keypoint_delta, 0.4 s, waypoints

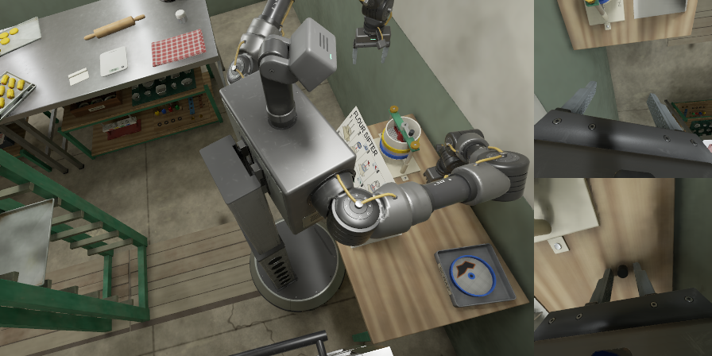R 474 1139 537, 0 100 0, 97 0 23, 36. L 250 841 923, 0 100 0, -99 0 11, 89. Base. Camera 1154, -13 87 47, 99 15 0

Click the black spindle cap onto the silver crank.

R500499500535501509465501492 L500500500 B500500500
